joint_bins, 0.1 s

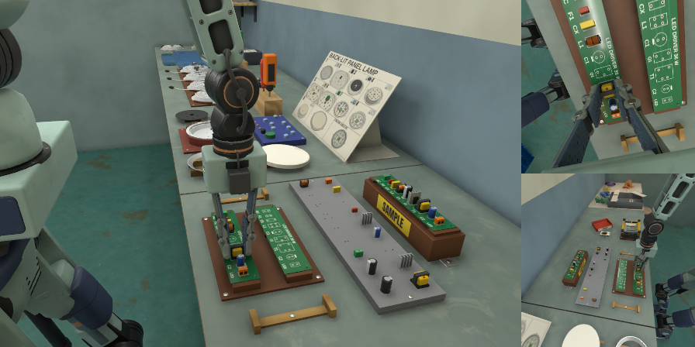R joints 12 34 7 132 -16 15 -82, 379 -31 47, 0 0 -100, 100 4 0, 24. Torso joints 401. Base. Camera 305 -591 467, 18 88 -45, 98 -20 0

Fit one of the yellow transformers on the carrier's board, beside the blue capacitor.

128 128 128 128 128 128 128 71 128 128 128 128
